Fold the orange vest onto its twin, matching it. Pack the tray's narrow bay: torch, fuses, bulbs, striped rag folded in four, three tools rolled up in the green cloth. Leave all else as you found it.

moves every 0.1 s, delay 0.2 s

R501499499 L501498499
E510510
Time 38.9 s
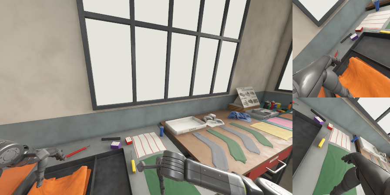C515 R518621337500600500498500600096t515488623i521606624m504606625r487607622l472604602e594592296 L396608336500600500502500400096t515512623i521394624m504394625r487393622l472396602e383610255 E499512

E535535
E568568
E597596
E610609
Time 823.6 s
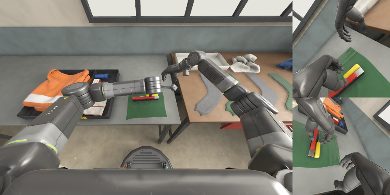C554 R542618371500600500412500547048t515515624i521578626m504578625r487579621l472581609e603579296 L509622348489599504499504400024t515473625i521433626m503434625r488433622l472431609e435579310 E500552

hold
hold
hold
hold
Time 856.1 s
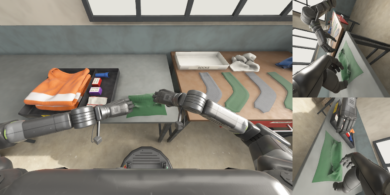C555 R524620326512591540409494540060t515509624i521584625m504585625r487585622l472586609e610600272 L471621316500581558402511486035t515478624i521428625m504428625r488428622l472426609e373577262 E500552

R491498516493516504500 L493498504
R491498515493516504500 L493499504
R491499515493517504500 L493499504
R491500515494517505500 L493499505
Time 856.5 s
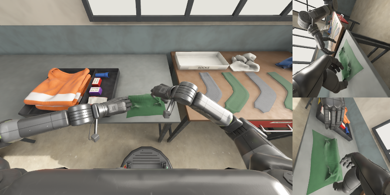C555 R520619333515596524422496562060t515509624i521584625m504585625r487585622l472586609e597604280 L467621318500581558402511486035t515478624i521428625m504428625r488428622l472426609e371574260 E500552

R491501515495517505500 L493499505
R490502515495516505500 L494499504500499500500
R490503515495516505500 L494499504
R489504515496517505500 L494499504
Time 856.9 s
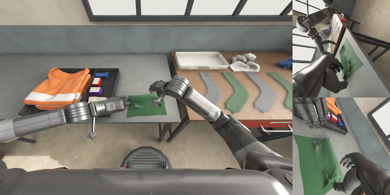C555 R516619338513598513439498579060t515509624i521584625m504585625r487585622l472586609e588607284 L464621320500581558402511486035t515478624i521428625m504428625r488428622l472426609e370572259 E500552

R489504514496517505500 L493499504
R489505514497517506500 L493500504500499499500
R489506514498517506500 L494499504
R490507511498515505500 L495499503500499499500
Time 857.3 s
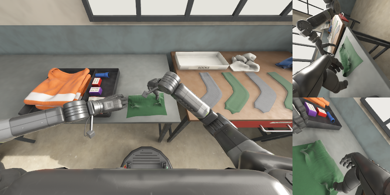C555 R512621343508600505456499590060t515509624i521584625m504585625r487585622l472586609e581608286 L462621321500581558402511485035t515478624i521428625m504428625r488428622l472426609e369571257 E500552

R491505509498513504500 L496499503
R494504507499510503500 L497499502500499500500
R496502505500507502500 L498499501
R498501502
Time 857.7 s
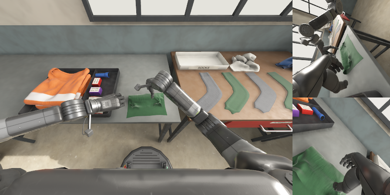C555 R507624348501600500478500597060t515509624i521584625m504585625r487585622l472586609e572611287 L459621323500581558402512484035t515478624i521428625m504428625r488428622l472426609e369569256 E500552

hold
R501500500500500500500
hold
hold
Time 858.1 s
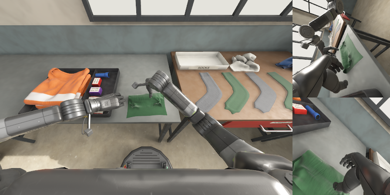C555 R506625349500600500482500598060t515509624i521584625m504585625r487585622l472586609e571611287 L459621323500581558402512483035t515478624i521428625m504428625r488428622l472426609e369569256 E500552

hold
hold
R501498499 L501499499
hold
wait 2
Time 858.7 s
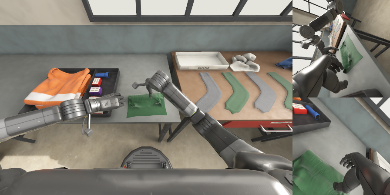C555 R506624349500600500482500598060t515509624i521584625m504585625r487585622l472586609e571611287 L459621323500581558402512483035t515478624i521428625m504428625r488428622l472426609e368569256 E500552

R502501499
R502504499
R502507498
R501508498
R501509498
R501509498500501500500
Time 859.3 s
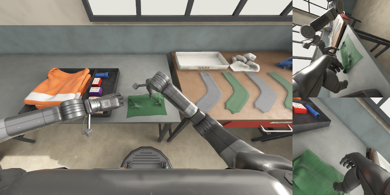C555 R506626349500600500482500598060t515509624i521584625m504585625r487585622l472586609e571612286 L459621323500581558402512483035t515478624i521428625m504428625r488428622l472426609e368569256 E500552

R502507499
R502505499
hold
hold
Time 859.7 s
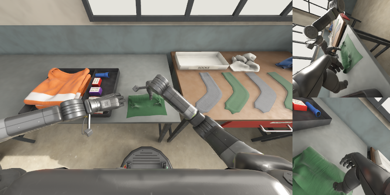C555 R506630348500600500483500599060t515509624i521584625m504585625r487585622l472586609e572613285 L459621323500581558402512483035t515478624i521428625m504428625r488428622l472426609e368569256 E500552

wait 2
R500501500
R500503500
R500504499
R501504499
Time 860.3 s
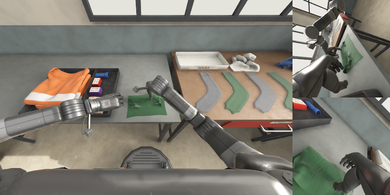C555 R506631348500600500483500599060t515509624i521584625m504585625r487585622l472586609e572613285 L459621323500581558402512483035t515478624i521428625m504428625r488428622l472426609e368569256 E500552

R501504500
R501504500
R501504500
R501504500
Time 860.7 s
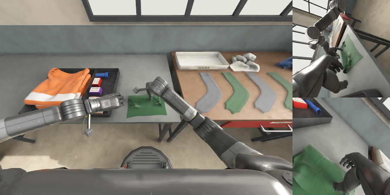C555 R506633348500600500483500599060t515509624i521584625m504585625r487585622l472586609e572614284 L459621323500581558402512483035t515478624i521428625m504428625r488428622l472426609e368569256 E500552

R501504500
R500504499
R500504499501499500500
R500504500
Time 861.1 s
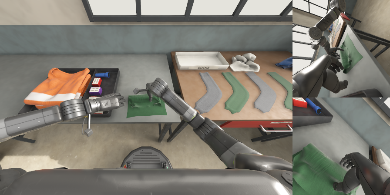C555 R506634349500600500483500599060t515509624i521584625m504585625r487585622l472586609e572614283 L459621323500581558402512483035t515478624i521428625m504428625r488428622l472426609e368569256 E500552

hold
hold
R501499499
hold
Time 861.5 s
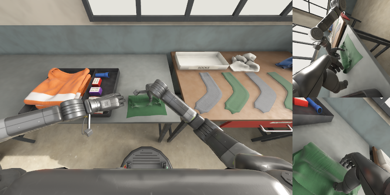C555 R506636349500600501482500598060t515509624i521584625m504585625r487585622l472586609e572615282 L459621323500581558402512483035t515478624i521428625m504428625r488428622l472426609e368569256 E500552

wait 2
Rt500506500i500495500m500495500r500495500l500495500
hold
Rt500506500i500495500m500495500r500495500l500496500
Rt500504500i500495500m500495500r500495500l500496500
Rt500504500i500495500r500495500l500496500
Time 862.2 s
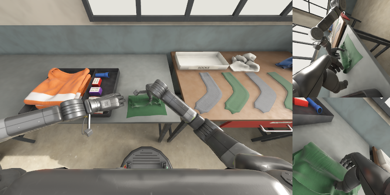C555 R506636348500600501482500598050t515514624i521579625m504580625r487580622l472581609e572615282 L459621323500581558402512483035t515478624i521428625m504428625r488428622l472426609e368569256 E500552

Rt500504500i500495500m500496500r500495500l500496500
Rt500504500i500495500m500496500r500495500l500496500
Rt500505500m500496500r500495500l500495500
Ri500495500m500496501r500495500l501495500
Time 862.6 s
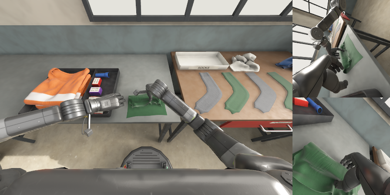C555 R506636348500600501482500598045t515515625i521576625m504575625r487574622l472577609e572615282 L459621323500581558402512483035t515478624i521428625m504428625r488428622l472426609e368569256 E500552

Rt500501500i500494500m500495500r500495500l501495500
Rm500495500r500494500l500495500
Ri500493499m500494499r500494500l500495500
Rt500503499i500493499m500494499r500494500l500495500
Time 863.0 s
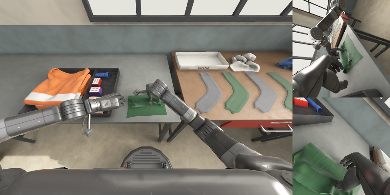C555 R506636349500600501482499598044t515513625i521573626m504571626r487569622l473570609e572615282 L459621323500581558402512483035t515478624i521428625m504428625r488428622l472426609e368569256 E500552

Rt499503500i500493500m500494500r500493499l500495500
Rm500494500r500493499l500494500
Rt499504500i500493500m500494500r501493499l500494500
Rt499504500i500491499m500493499r501493499l500494500
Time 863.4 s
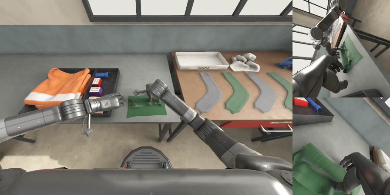C555 R506636349500600501482500598044t516508625i521569626m504566626r487563622l472563609e572615282 L459621323500581558402512483035t515478624i521428625m504428625r488428622l472426609e368569256 E500552

Rt499504500i500491499m500492499r501493499l500494500
Rt499504500i500496499m500492499r500493499l500494500
Rt499503500i500497499m500492499r500493499l500494500
Rt499507500i500494498m500497498r500495499l500499500
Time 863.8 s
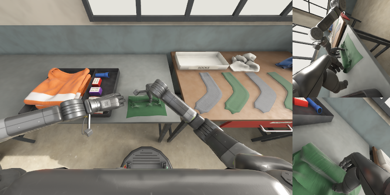C555 R506636349500600500482500598044t516504625i521564626m504562627r487559622l472556610e572615282 L459621323500581558402512483035t515478624i521428625m504428625r488428622l472426609e368569256 E500552

Rt500517500i500491498m500495497l501503499
Rt500526498i499488496m501494496
Rt500529498i499486496m501493497r501495498l500502500
Rt500529497i499485495m501492497l500498500
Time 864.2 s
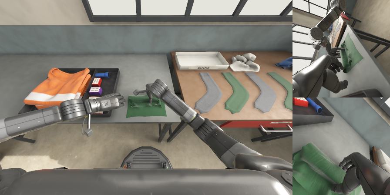C555 R506636348500600500482500598041t516504624i521561626m504559625r487557623l473555609e572615282 L459621323500581558402512483035t515478624i521428625m504428625r488428622l472426609e368569256 E500552

Rt500529497
Ri499485495m500491497
Rl500499500
Rt500530497
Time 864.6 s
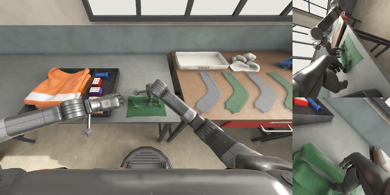C555 R506636348500600500482500598040t516504624i521561626m504558626r487556622l472554609e572615282 L459621323500581558402512483035t515478624i521428625m504428625r488428622l472426609e368569256 E500552

Ri500484495l500498500
Rm501490497
Rt500531497
Rt500532496i499484494l501498500
Ri498483494m500490496
